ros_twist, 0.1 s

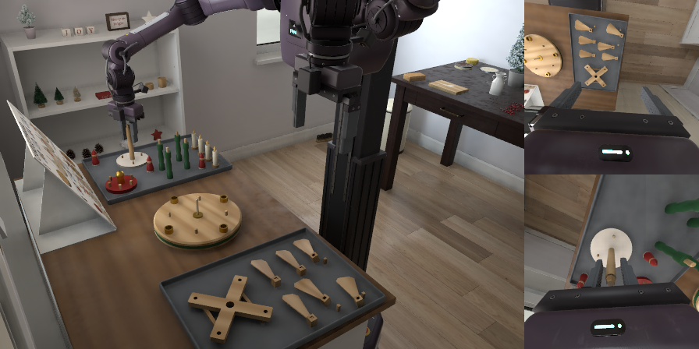R 482 -461 96, 0 -1 -100, -49 87 0, 32. L 413 397 434, 0 0 -100, 0 100 0, 110. Base. Camera 884 911 747, -49 -71 -50, -83 56 2

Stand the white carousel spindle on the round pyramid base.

right_twist: {linear: {x: 0.010, y: -0.004, z: -0.001}, angular: {x: 0.00, y: 0.00, z: 0.00}}
right_gripper: {position: 0.000}
left_twist: {linear: {x: 0.000, y: 0.000, z: 0.000}, angular: {x: 0.00, y: 0.00, z: 0.00}}
left_gripper: {position: 0.110}
cmd_vel: {linear: {x: 0.000, y: 0.000}, angular: {z: 0.00}}
